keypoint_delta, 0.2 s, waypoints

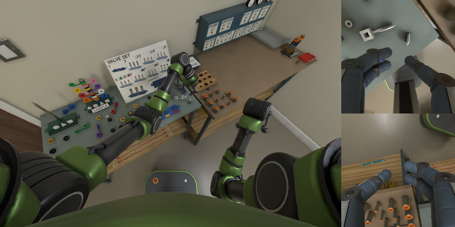R 390 636 283, 0 100 0, -93 0 -37, 20, tips 0 -19 145, 12 18 147, -12 18 147. L 111 657 529, -1 100 -1, 94 0 -35, 20, tips 0 19 146, 12 -18 146, -12 -18 146. Base. Head 0 60. Camera 1551, 0 87 50, 100 0 0

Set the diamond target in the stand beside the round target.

R500500500504500502496500498t500500500i500501500m500501500 L525511501497500502507500501t500500500i500500500m500501500 B500500500
